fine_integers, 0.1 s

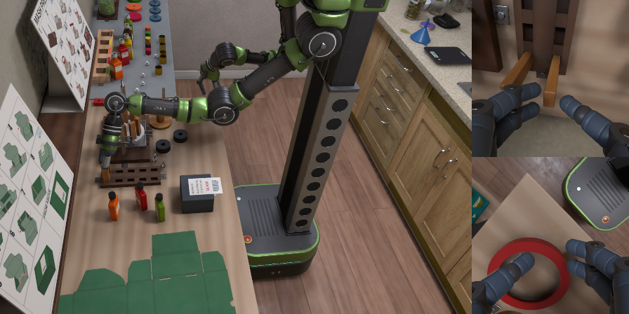R 340 -192 83, 0 0 -100, -76 64 0, 32, tips 0 -25 145, 12 24 146, -12 24 147. L 753 240 112, 28 -10 -96, 1 100 -10, 19, tips 0 18 145, 12 -18 147, -12 -18 147. Base. Camera 555 1306 1170, -17 -70 -69, -98 16 9
33992,-19190,8324,13237,-28471,-54,3205,0,-2506,14541,1152,2411,14639,-1151,2407,14675,75341,24041,11231,-84,28588,-1417,1921,0,1840,14498,1151,-1804,14672,-1152,-1777,14684,0,0,0

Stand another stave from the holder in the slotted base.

33964,-19176,8334,13237,-28471,-54,3170,0,-2514,14536,1151,2421,14633,-1151,2429,14669,75357,24026,10436,-50,28588,-1382,1921,0,1848,14495,1151,-1816,14668,-1152,-1788,14679,2,5,-1
